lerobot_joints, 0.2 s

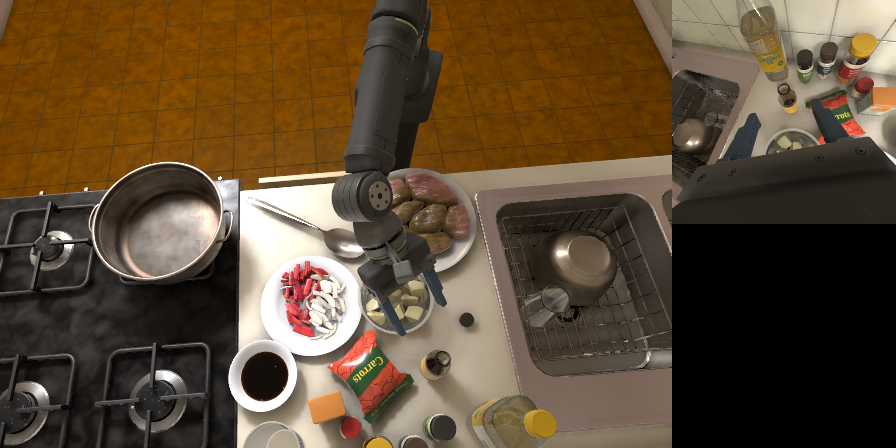R joints -4 36 69 47 48 109, 726 167 1092, 48 57 -67, 77 -64 0, 74. Camera 929 104 1830, -40 -14 -91, -27 96 -3
{"j1.pos": -3.8, "j2.pos": 36.1, "j3.pos": 69.4, "j4.pos": 46.7, "j5.pos": 47.6, "j6.pos": 109.3, "grip.pos": 68}

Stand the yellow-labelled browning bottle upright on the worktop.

{"done": true}
